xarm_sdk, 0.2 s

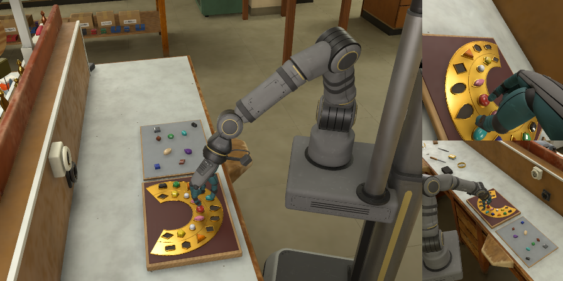R 379 312 46, -7 -7 -99, 70 71 -10, 18, tips 13 18 104, 13 60 105, 5 36 61. Base. Camera 155 1106 808, 20 -79 -57, -97 -23 -3
arm.set_servo_cartesian([379.1, 311.8, 46.0, -174.2, -0.1, 135.5])
arm.set_gripper_position(185)
arm.move_thumb(12.8, 18.2, 104.5)
arm.move_index(13.0, 60.2, 105.4)
arm.move_middle(5.0, 36.3, 60.7)
base.move(0.0, 0.0, 0.0)

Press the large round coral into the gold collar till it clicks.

arm.set_servo_cartesian([378.8, 310.8, 45.8, -173.8, 0.0, 135.5])
arm.set_gripper_position(183)
arm.move_thumb(13.0, 17.9, 104.5)
arm.move_index(12.9, 59.8, 105.4)
arm.move_middle(5.0, 36.3, 62.5)
base.move(0.1, -0.1, 0.0)
